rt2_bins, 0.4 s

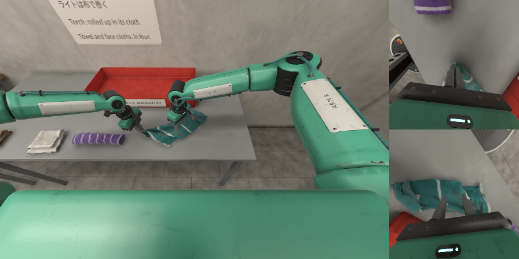R 528 78 95, -1 7 -100, -81 58 5, 38. L 518 284 64, -3 -21 -98, 97 -25 3, 2. Base. Head 0 55. Camera 128 2 632, 57 0 -82, 0 -100 0

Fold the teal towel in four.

0 100 163 112 127 120 148 166 128 128 128 128 128 128 248 128 128 128 128 128
